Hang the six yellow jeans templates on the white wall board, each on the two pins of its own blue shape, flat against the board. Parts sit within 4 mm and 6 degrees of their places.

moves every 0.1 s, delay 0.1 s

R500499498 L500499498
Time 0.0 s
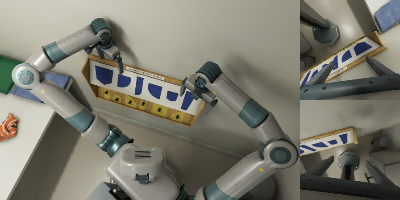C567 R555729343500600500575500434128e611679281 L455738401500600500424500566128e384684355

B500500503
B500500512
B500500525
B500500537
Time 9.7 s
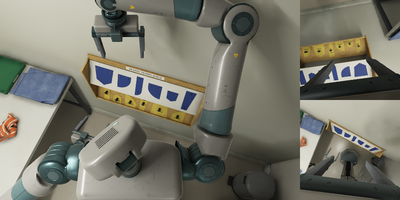C567 R480664364500600500600500501128e563614354 L428798344529547583406500533128e352743230

hold
hold
hold
hold
L502498498
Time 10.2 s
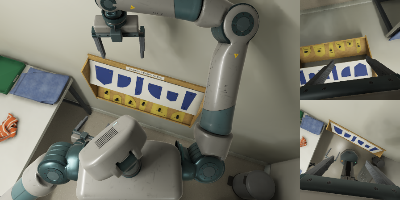C567 R480663364500600500600500501128e563613354 L429798344529547583406500533128e352743230

hold
hold
hold
L504503508500500500460
L507507520500500500460
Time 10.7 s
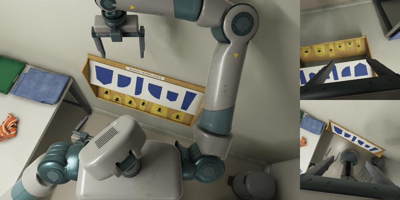C567 R480664364500600500600500501128e563613354 L429797344529547583406500533128e352742229

L513514538500499500460
L516520552500499500460
L520528560500500500460
L520535561500500501487e523540557
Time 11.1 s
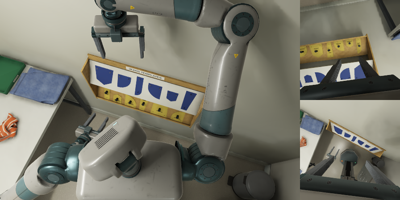C567 R480663364500600500600500501128e563613354 L432802355528547584405500532055e356752240

L519544556
L517549550
L514553541
L511551532
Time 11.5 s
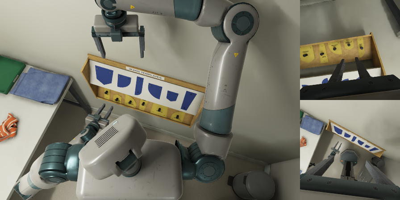C567 R480664364500600500600500501128e563613354 L439817377528547584405499532042e366767257

L508545522
L506536514
L503525508
L502515503
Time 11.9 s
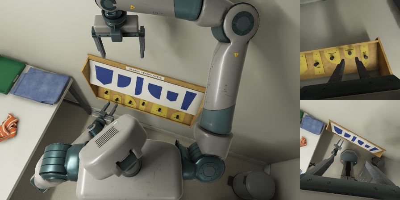C567 R480664364500600500600500501128e563613354 L443834386528547584405500532042e378775263

L501507501
hold
hold
hold
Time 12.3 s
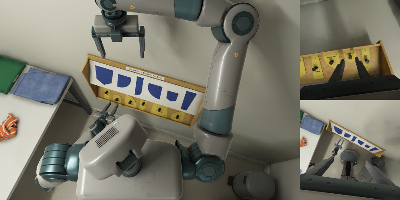C567 R480663364500600500600500501128e563613354 L443838388528547584405500532042e381777264

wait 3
L500499499
hold
hold
L503502507
L505506515
L507508520
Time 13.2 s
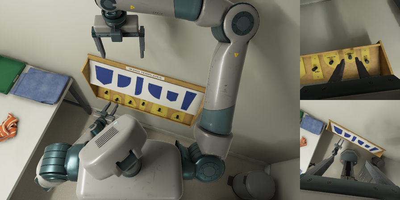C567 R480664364500600500600500501128e563613354 L443838388528547584405499532042e381777265

L507508520
L507507517
L505506513
L504504509
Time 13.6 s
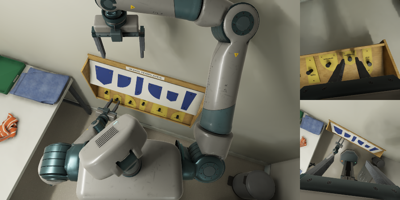C567 R480664364500600500600500501128e563613354 L445842395528547584405500532042e385779271

L503503506
R501499498
hold
L501499500
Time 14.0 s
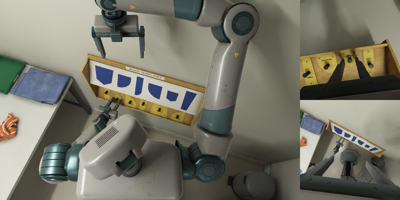C567 R480663364500600500600500501128e563613354 L446843398528547584405499532042e387780274

L501499500500500500460
L501499500500500500460
L501499499500500500478
hold
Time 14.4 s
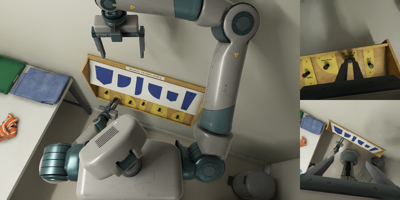C567 R480663364500600500600500501128e562613354 L446843399528547584405500532017e387780274

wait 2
L498494492e493497497
L496488483e486494489
L494478470501501501500e478489478
L496469460502502504500e474486471
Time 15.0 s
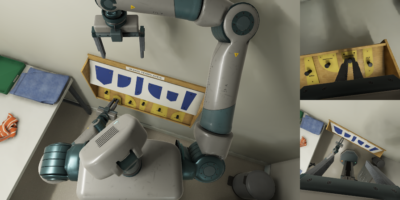C567 R480664364500600500600500501128e562613354 L445841395528547583405500532016e385779273

L506462453505507512500e473484471
L518458451508512522500e475484478
L528456451511519533500e476484490
L535455453514523541500e479486502
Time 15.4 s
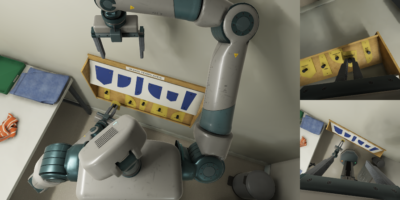C567 R480663364500600500600500501128e562613354 L448828379528547584411480541016e375773263

L543457461516526546500
L551459470516527547500
L558462481516527548500
L564465490516527548500
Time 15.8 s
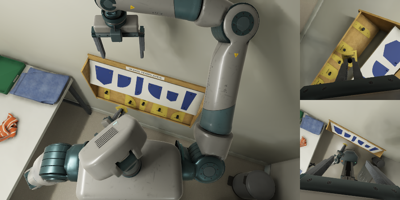C567 R480663364500600500600500501128e563613354 L463813365528547584452431555016e370770266

L567468495516528548500
L568469497516528548500e547519559
L568468496515528548500e553516562
L568468496516527548500e560512563
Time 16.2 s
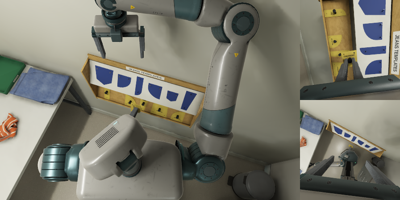C567 R480664364500600500600500501128e562613354 L486801363528547584518412543016e383777283

L567468496516527549500
L567468496516528549500
L565469496515528549500
L562471497515527548500
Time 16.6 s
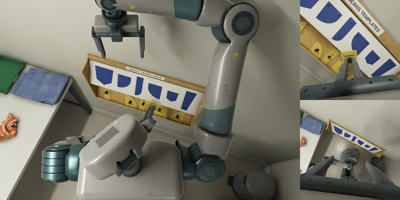C567 R480663364500600500600500501128e562613354 L510790362528547584575435511016e406781305

L554476499515526545500e561478559
L545482502513524541500
L531490506510518532500
L520497508507512522500
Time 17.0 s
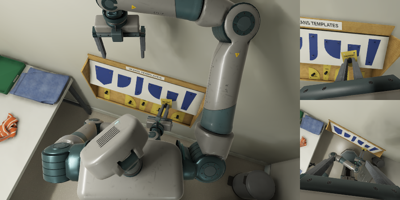C567 R481663364500600500600500501128e562613354 L529782362528547584596485476016e430774325

L510500508503507511500
L505501506
L502501503
L500501502
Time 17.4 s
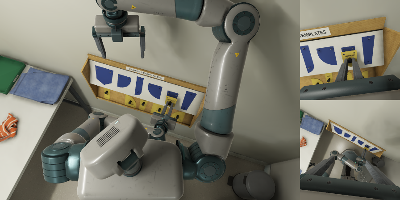C567 R480663364500600500600500501128e562613354 L533782365529548583595500467016e435770332

hold
hold
L500499499501500500500
hold
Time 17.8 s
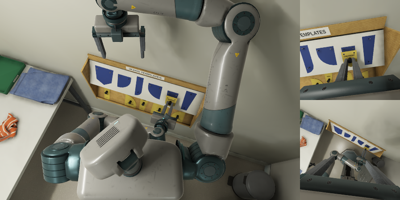C567 R480663364500600500600500501128e562613354 L533783366529548583595500468016e435770333

hold
L500496501
L501492503
L501490506
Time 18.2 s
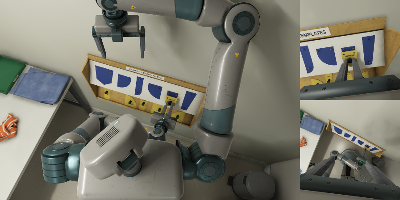C567 R480663364500600500600500501128e563613354 L533782366529547583595500468016e435770333

L501491507
L501495506
L502498505
L502502505
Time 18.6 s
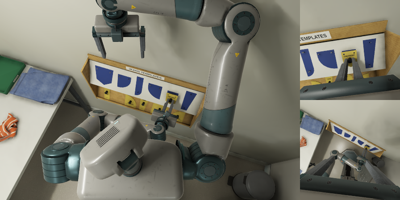C567 R480663364500600500600500501128e562613354 L534780369529547583595500468016e436768335

L502503507
L502504507
L502504508
L502504507
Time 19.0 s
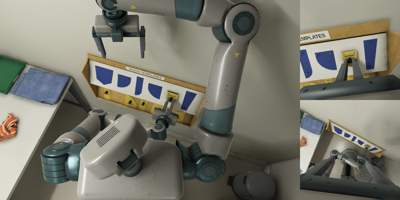C567 R480663364500600500600500501128e562613354 L535781371529547583595500468016e436768335

L502503506
L501501504
hold
hold
